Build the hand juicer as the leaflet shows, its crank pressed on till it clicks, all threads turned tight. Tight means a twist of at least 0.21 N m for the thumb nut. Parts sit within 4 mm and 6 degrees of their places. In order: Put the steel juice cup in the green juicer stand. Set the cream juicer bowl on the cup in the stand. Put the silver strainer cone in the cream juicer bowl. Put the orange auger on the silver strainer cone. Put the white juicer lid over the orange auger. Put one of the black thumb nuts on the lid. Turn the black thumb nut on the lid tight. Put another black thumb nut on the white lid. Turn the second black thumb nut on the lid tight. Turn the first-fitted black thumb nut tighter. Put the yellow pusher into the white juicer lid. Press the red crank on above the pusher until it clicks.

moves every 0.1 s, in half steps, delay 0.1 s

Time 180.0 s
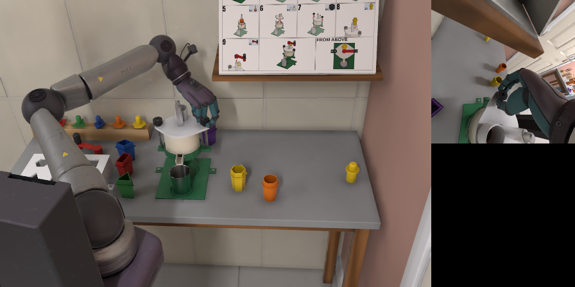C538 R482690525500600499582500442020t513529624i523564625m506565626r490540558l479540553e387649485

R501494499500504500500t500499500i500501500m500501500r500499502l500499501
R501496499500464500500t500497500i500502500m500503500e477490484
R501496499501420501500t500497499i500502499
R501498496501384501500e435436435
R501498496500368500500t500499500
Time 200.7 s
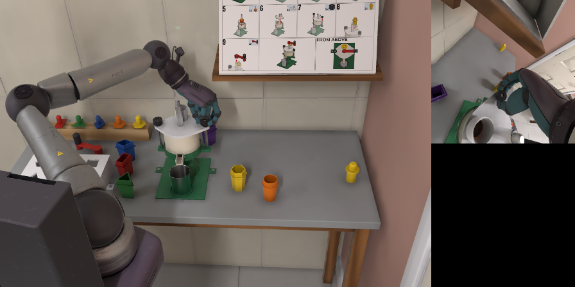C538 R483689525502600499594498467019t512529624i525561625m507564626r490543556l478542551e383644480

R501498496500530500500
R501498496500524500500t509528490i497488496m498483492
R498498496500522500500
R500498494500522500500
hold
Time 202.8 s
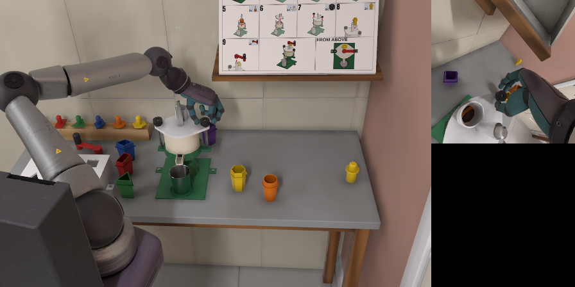C538 R483689525500600498597500523031t515524624i524570625m506570625r490540562l479539556e381629472

R500498497500452497500r500500502
Rr500500502l500500502
Rr500500502
Rr500500502
Rl501500501
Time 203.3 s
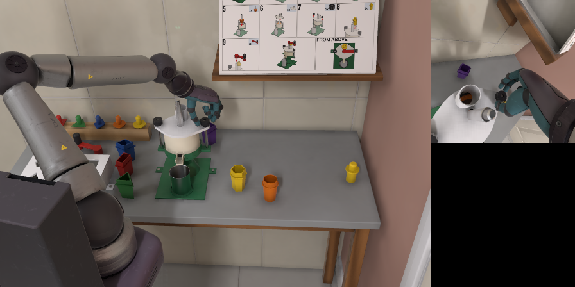C538 R483689525502600498587499550031t515524624i524570625m506570626r490540565l478539559e388613463

Rt500505500i499495500m500494500
R501498496
R501500496501502501500i500495500m500494500
Rt500499500i500495500m500494500
R501500496501510501500i500495500m500499499
R501498496500524500500i500495500
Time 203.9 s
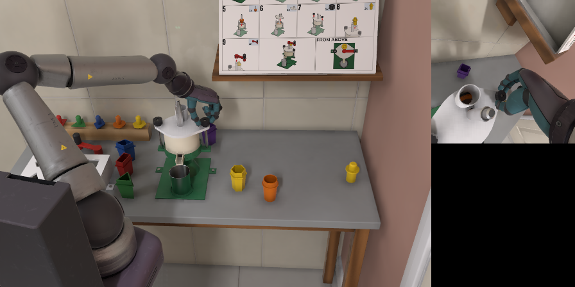C538 R483689525502600499587499549023t515525625i524563626m507564626r490540566l479539559e388614463

R500500497500536500500t500508498i500498499m500495498
R500500497501544499500t501517496i499493497m499490497r500500497l500500498
R501500496501548499500t502520495i498492497m499489496
R501498496501548499500t503521494i498490497m499488495l501500497
R501498496500540500500t505523492i498489496m499486494r500500497
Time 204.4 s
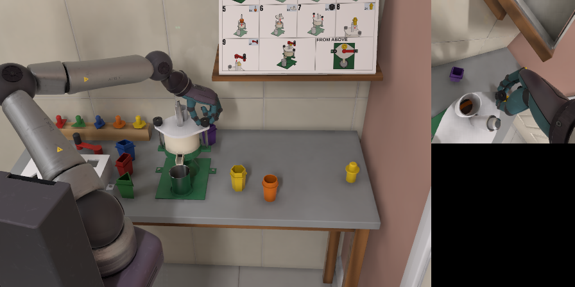C538 R482689525502600499597499526019t513528624i524562625m506564626r490540563l479539557e381627470

R503498494500526500500t506525491i497488495m499484493l501501498
R503498494t508528490i497487495m499482492r500500497l500500498
R503498494500506500500t509528490r500500497l500500498e496516507
Rt510528490l500500498
Rr500501497l500501498
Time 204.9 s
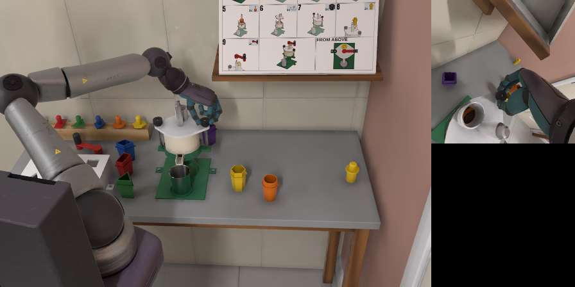C538 R482689525502600499599498512018t511529624i524561625m506564626r491540560l479539554e380632472

hold
R503498494500502500500
R503498494500510500500t511528490r499501499l500501499
R503498494500518500500
R503498494500526500500
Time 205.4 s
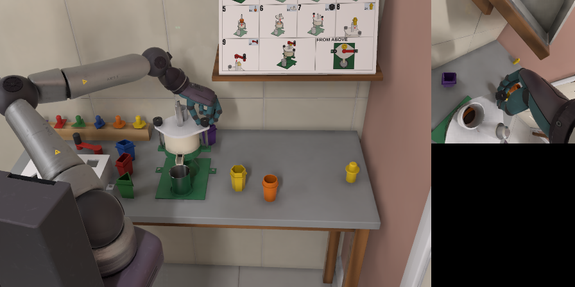C538 R482689525502600499599498510019t511528624i524561625m506564626r490541557l479541552e380632472

R503498494500528500500t510528489r500501499l500501499
hold
hold
R501498493500506500500
hold
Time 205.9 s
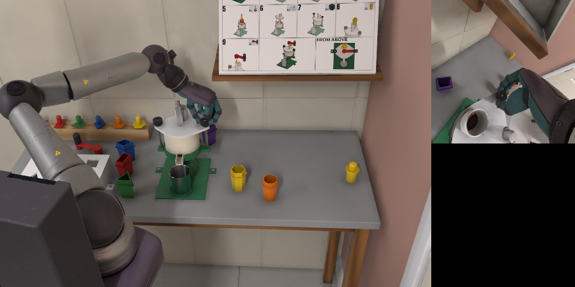C538 R483689525502600499600498496018t515529624i524560625m506564626r490542556l478542551e380637475

hold
hold
R501498493500518500500
R501498493501532501500t505527490i497488496m499481491r500501500
R501498493501544501500
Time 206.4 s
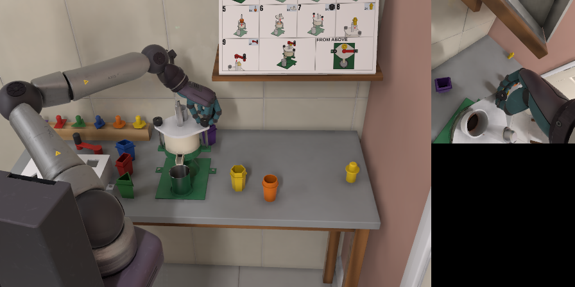C538 R483689525502600499600497492018t516529624i524560625m506564626r490542556l478542551e380639476

R502498491501550501500
R502498491500552500500
R501498493500550500500e527538533
R500498492500538500500
hold
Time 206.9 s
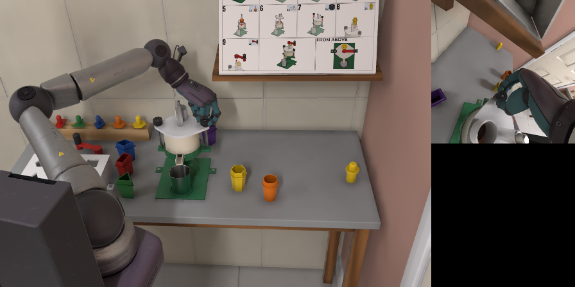C538 R483689526503600499592497461018t513529624i524560625m506565626r490543556l478542551e384646482

hold
hold
Rt509527490i498490496m499480490
hold
R500498497500500500500
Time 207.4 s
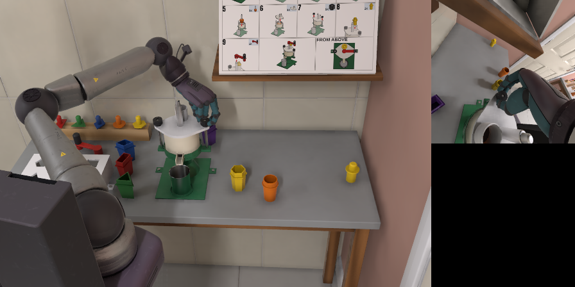C538 R483689526503600499590497456018t513529624i524560625m506565626r490543556l478542551e384647482

hold
hold
hold
R501498499500500500500
hold
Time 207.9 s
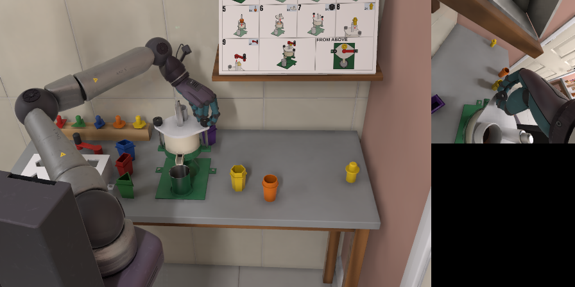C538 R483689526503600499590497456018t514529624i524559625m505564626r490543556l478542551e384647482

hold
hold
hold
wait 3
R500498494500502503500t507524492i498492497m500482492
R498498490500504503500t503510498i499497499m500492497
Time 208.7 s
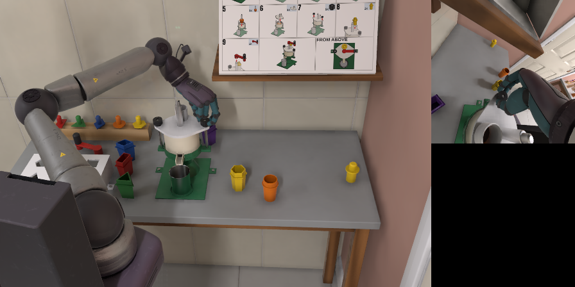C538 R483689526503600499590497457018t514529624i523559625m505564626r490543556l478542551e384647482

Rt500499500i500501500m500501500
Rt500497500i500502500m500503500
R500498492499502501500t500496500i500504500m500504500
R501494493499502501500t500493500i500509500m500506499r500499502l501498502
R500472494t501496500i499509499m501504499r500498506l500499503
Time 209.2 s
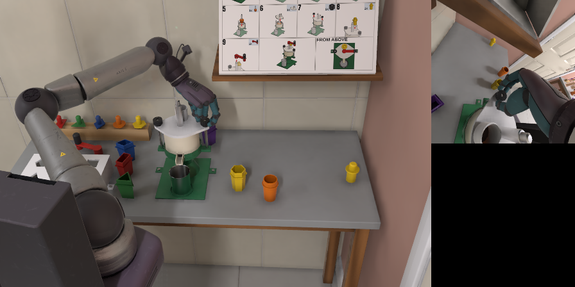C538 R483689525502600499589498455028t514524624i524566625m505569626r490543557l478542551e385647482

R497448494499498501500i500507500r500499505l501498506
R484426485497488503500i500502500m501500500r500499503l500500504
R466416475494478503500r500500502l500499502
R447414463490466505500t500501500r500500502l500500502e456446444
R434420459487458505500r500500502e446448432
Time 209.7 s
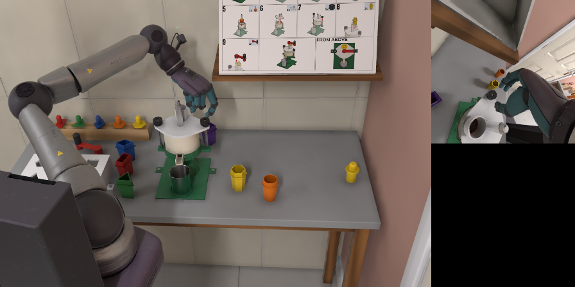C538 R479678523501600497592498461034t515522624i524571625m506571625r490541562l478540556e384641480

R432432465487454505500r500500502
R431446475492450503500r500500502l500500501
R433462488494450503500
R433474496497448503500r500499501
R432490503499448501500r500499501l500499501
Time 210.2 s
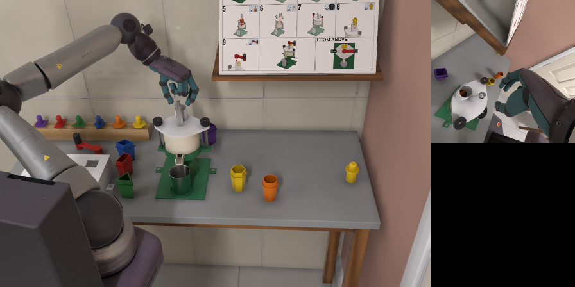C538 R464666517501600491600499496033t515523624i524571625m506571625r490541565l478540559e371629462

R430502506500448503500
R434520513503450503500e466482431
R440538521506452503500l501500500
R451562534510454504500
R461580540512456505500
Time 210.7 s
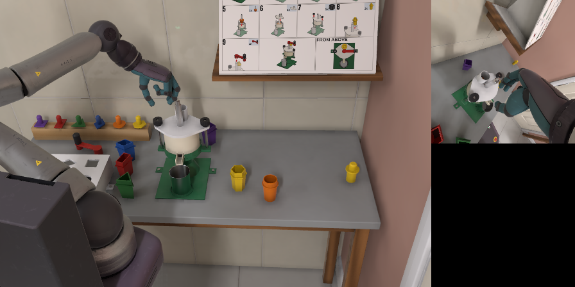C538 R451670521502600493595500531033t515523624i524571625m506571625r490540566l479539559e365625448

R473590535512466505500
R484588526509476505500
R492576515
R497560506
R500538500
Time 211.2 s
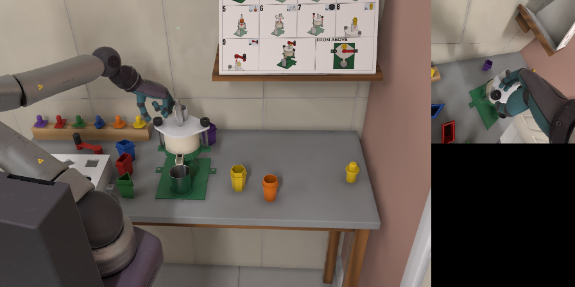C538 R447687527500600498589501546033t515523624i524571625m506571625r490540566l479539559e365623447

hold
hold
hold
hold
R503498500t500504500i500496500m500495500
R503498503
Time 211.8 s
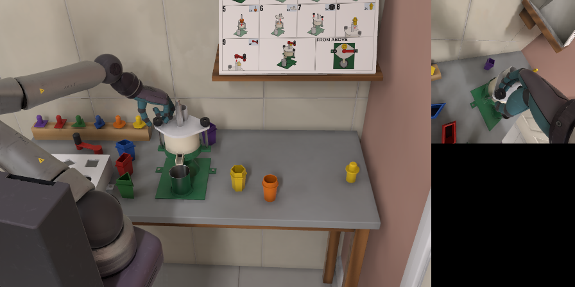C538 R447689527500600499589501546032t515524624i524571625m506570625r490540566l479539559e365624448

Rm500495500
R501500501500504500500t500503500i500496500m500495500e495514506
R501498499500520500500t500503500i500496500m500495500e484536515
R501498499500538500500t500503500m500499500
R501498499500550500500t500504499i499499500m500497499
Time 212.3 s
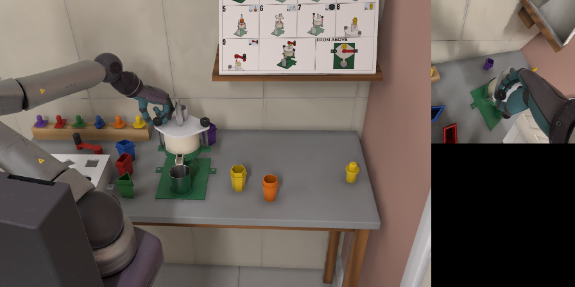C538 R448689528500600499592501539023t515527624i524566625m506565626r490540566l479539559e364628450

R501500499501558499500t502515496i499494498m500492496r500500498l500500498
R501500496501560499500t504525491i498489496m499486494r500500497
R503498497501560499500t506528489i498487495m499485493l501500497
R503498497500560500500t507528490i498487496m499485494r500500497e508556548
R503498497500560500500r500500497l501501498
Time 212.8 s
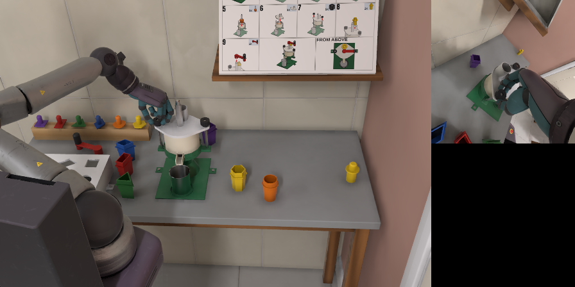C538 R447690528500600499600500504019t512530623i524564625m506563625r490540563l479539557e362638456

R503498497499560499500l500500498
R503498497499560499500r500500497l500500498
R503498497499560499500
R503498497500560500500t508527489i498487496r500500497l500501498
R503498497500560500500
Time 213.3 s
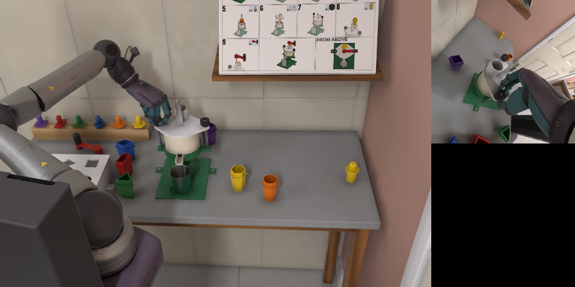C538 R447689528500600499593499463018t512530624i524564625m505563625r491540559l479539554e365647465

R503498497500560500500
R503498497500560500500t509527489r499501499l500501499e542516546
R503498497500558500500
R503498497500542500500
Ri497486495r500501499l500501499
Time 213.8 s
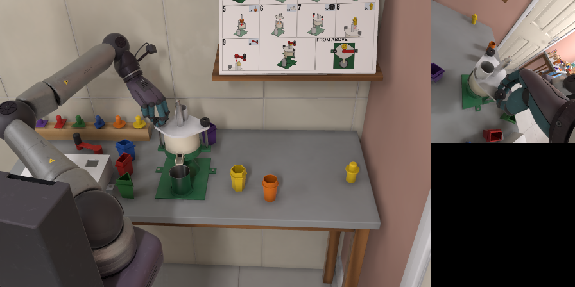C538 R447689528501600499571499430018t514530624i524564625m505562625r490541557l479541552e372650474

hold
hold
Rr500502499
hold
Rt504514496i499493498m500494497r500501500
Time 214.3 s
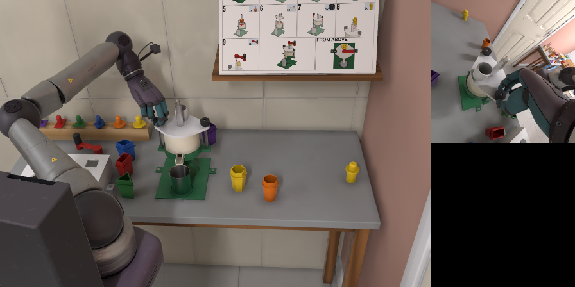C538 R447690528501600499566499425018t514530624i524565625m505562625r490542556l478542551e375650476

Rt499500500i500499500m500500501r500499500
Rt500498500i500502500m500502500
Rt500497500i500504500m500504500r500499500
R503498497500480500500t501497500i500505500e491472483
R503498497500444503500i500502500m500503500
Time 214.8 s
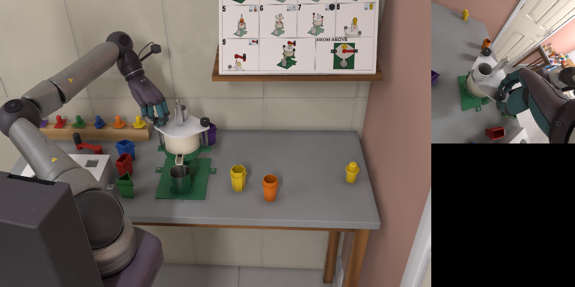C538 R448689528501600499567499426026t513525624i524568625m505566625r490542556l478542551e375650476

R501498499500410503500
R500498497499390501500m500502500r500499502l500499501
R500498497500380500500m501502500r500499504l501497503e443444405
R500498497500378500500i500501500r500499507l500499504
R501498496500376500500t501500500l500499503
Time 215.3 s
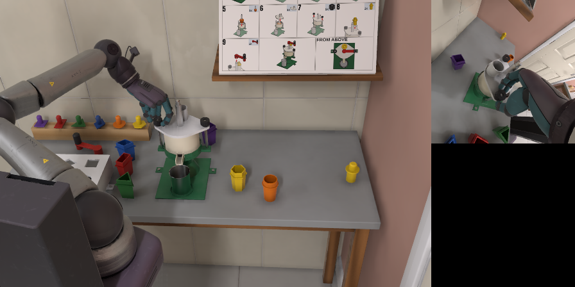C538 R448689528499600498598500479029t514524624i524569625m506569625r490540559l479540553e366641464

R501500496500376500500
R501500496500376500500r500500502l500500503
R500500497500378500500r500500502
R500498497501398499500e609354434
R501496499504434498500r500500502l500500502
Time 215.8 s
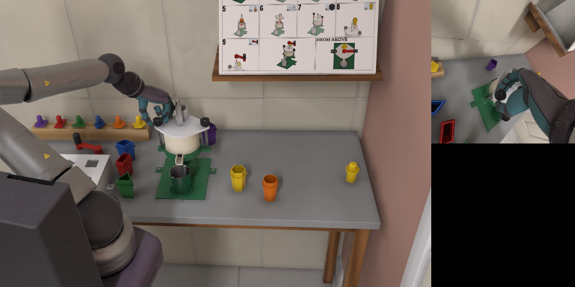C538 R448690528500600497576502564030t515524624i524570625m506569625r490540565l478540558e376609444

Rl501499502
R499498499501488499500
hold
hold
R504498498t500504500i500496500m500495500
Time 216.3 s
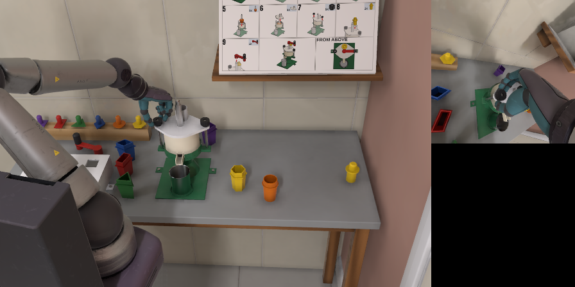C538 R447689528501600498566501575030t515524624i524570625m506569625r490540566l479539560e381604441

R506498497501502501500
Ri500496500m500495500
R503498497500506500500t500498500i500496500m500495500
R503500497500520500500i500496500m500500499
R501500499500538500500t500504500i499499500m500497499
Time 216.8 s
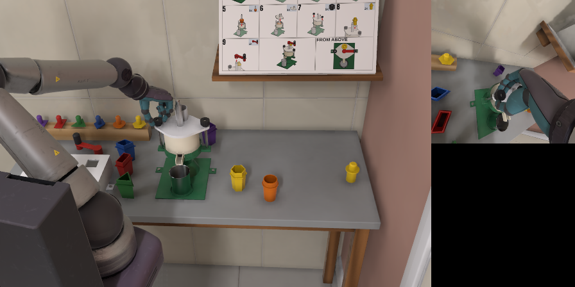C538 R448689528501600498568501574024t515526624i524565625m506564626r490540566l479539560e381604441

R500500497500552500500t501517496i499494498m500493497r500500498l500500498
R500498497501558499500t502526492i498489496m499488495r500500497
R500498497501560499500t503520494i499491497m499490496l501500497e434600537
R503498497501560499500t504520494i498490497m499488496r500500497
R503498497501560499500t506521494i498490497r500500497l501501497
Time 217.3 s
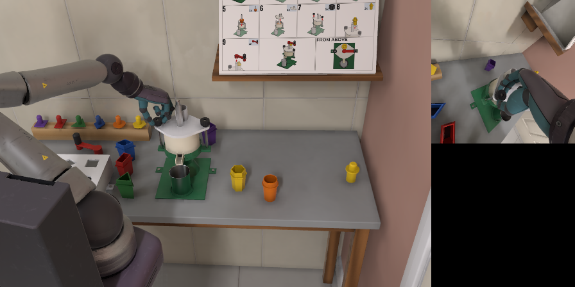C538 R448690528501600498591500542019t512529624i524563625m506563625r491540563l479539557e367622448

R503498497501560499500t507524492i498489496m500486494
R503498497499562499500t507527491i498487496m500485494r500500497l500500498
R503498497499562499500t508528490m499485493l500500498
R503498497500562500500r499500497l500500498
R501498496501560499500t509528489l500501498
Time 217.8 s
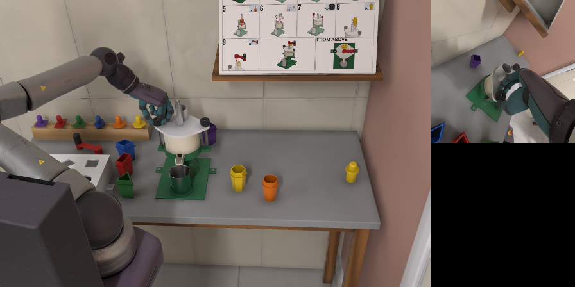C538 R448689528501600498600499501018t512529624i525562625m506563625r491540559l479540553e364636457

R501498496501560499500e512548549
R501498496501560499500r500501499l500501499
R503498497500562500500
R503498497500562500500
R503498497500562500500t509528489i496487495r500501499l500501499
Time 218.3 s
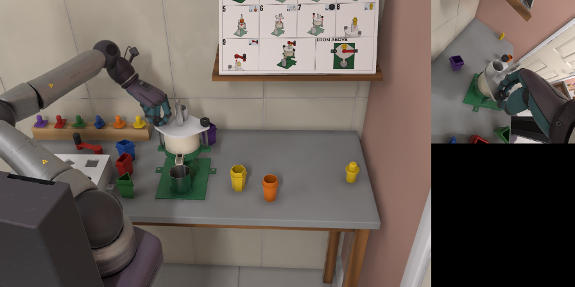C538 R448689528501600498593498465018t512529624i525562625m505563625r490541557l478541552e366643464

R503498497501558499500
R503498497500548500500
R501498496500536500500t510528489r500502499
R501498496500528500500
R501498496500522500500e515512519
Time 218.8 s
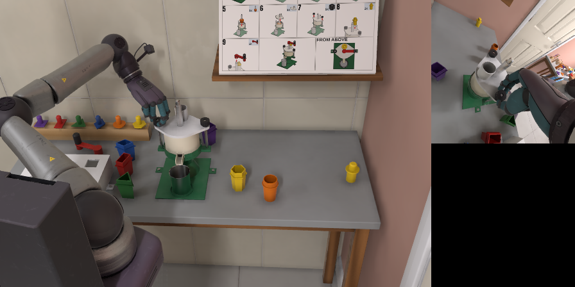C538 R448689528501600498575498434018t513529624i523563625m505562625r490543556l478542551e373646473

R503498497500522500500
R503498497500520500500
hold
hold
hold
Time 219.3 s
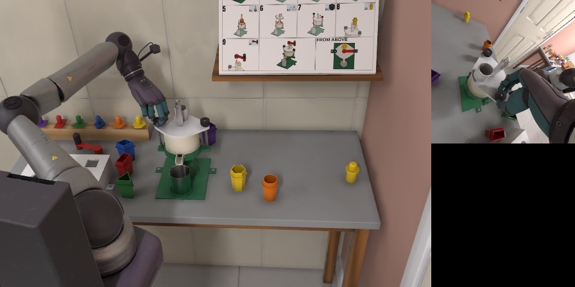C538 R448689528502600498567497426018t513529624i523563625m505562625r490543556l478542551e375648476

hold
R501498496500512500500
R501498496500524500500e522490515
R503498497500534500500e532478515
R503498497501536501500e535472515
R501498496501526501500
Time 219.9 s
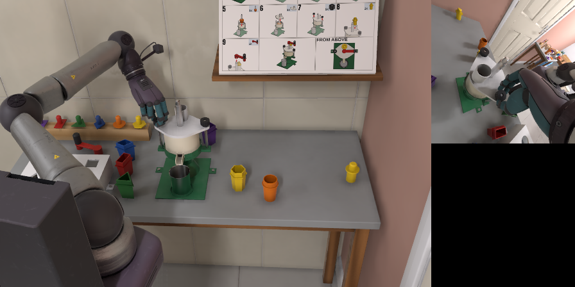C538 R448690528502600498557497418018t513529624i523563625m505562625r490543556l478542551e379645478

Rt511528489
R501498496500506500500
hold
hold
hold
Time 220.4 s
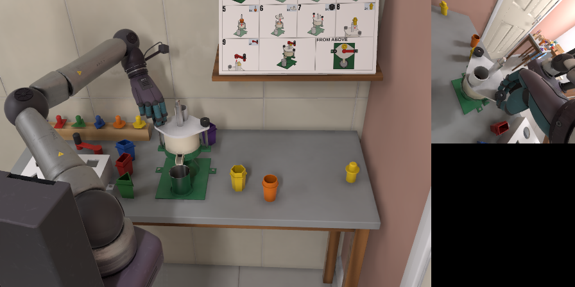C538 R448689528501600498550498413018t513529624i523563625m505562625r490543556l478542551e380644479

Rt506515496i499493498m500492497e504488498
Rt500501500i500499500m500499500
Rt500498500i500502500m500502500e507478495
R503498497500494500500t501496500i500505500m500504500
R501498499500462500500t502496500i500506500m500506500r500499502l500499501
R501500499499424501500t503497500m501505500r500497503l501497503
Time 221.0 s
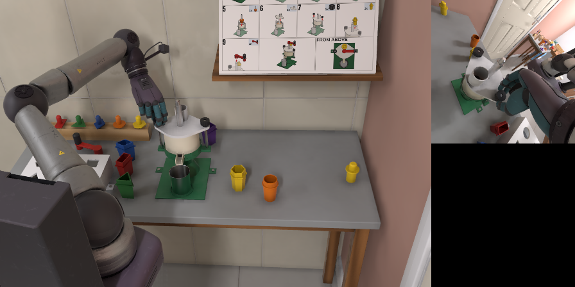C538 R448689528501600498551497414026t512525624i524566625m505565625r490543556l478542551e380641477

R500498497500394503500t502499500r500498506l500499504
R500498497499380501500t501501500r500499504l500499503
R500498497499376501500r500500503l500501504
R500498497499374501500r500500502l501499504
R500498497499374501500l501499504
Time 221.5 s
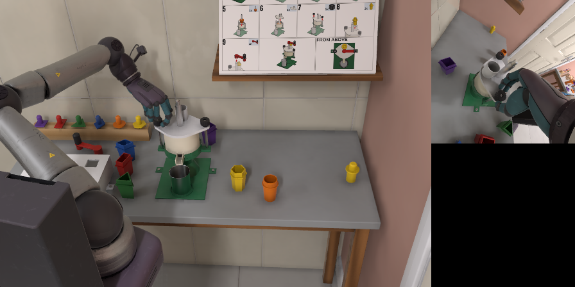C538 R448689528501600498592499461031t515524624i524569625m506569625r490541561l478540555e371633464

R500498497500378500500r500500502
R500500497500410500500r500500502
hold
Rr500500502
R499498499501494499500
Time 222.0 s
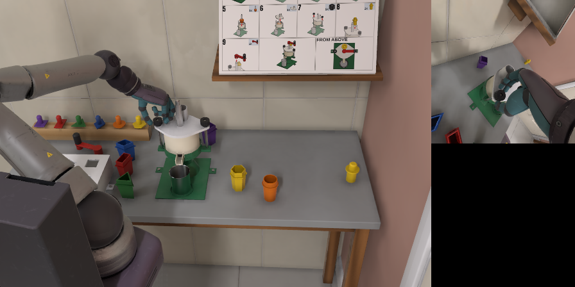C538 R448689528500600498595500531030t515524624i524569625m506569625r490540564l479539559e373615448

hold
hold
hold
Rt500505500i500495500m500495500
R503500497
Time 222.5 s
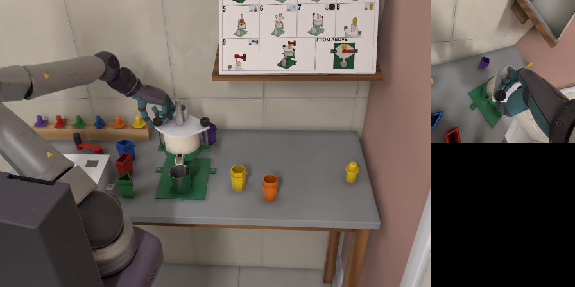C538 R448689528501600498594499533029t515525624i524569625m506568625r490540566l479539559e373614447

R503500497500502500500i500495500m500495500
R503498497500504500500t500499500i500495500m500495500
R501498499500516500500t501505499i500497499m500498499
R501500499500530500500t502517496i499493498m500493497r500500498l500500498
R501500499500542500500t503528491i498489496m500489495r500500497
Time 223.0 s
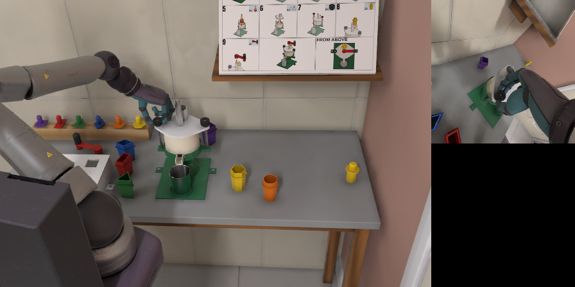C538 R448689528501600498596499529022t515526624i524564625m506564625r490540566l479539559e372615447

R501498499501546499500t504530488i498486495m499487494l501500497
R503498497501548499500t505530489i497485495m499486494r500500497
R503498497501546499500t506529489m499485494r500500497l501501497
R504498496500534500500
Rt509529489r499500497l500500498
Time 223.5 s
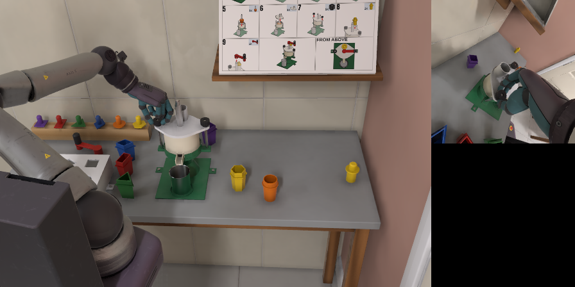C538 R448690528501600498600499497018t510529624i524562625m506564625r491540561l479540555e369625455

Rl500500498
Rt511529488r500501497l500500498
hold
Rt512529488r500501498l500501498
R503498494500510500500
R503498494500524500500
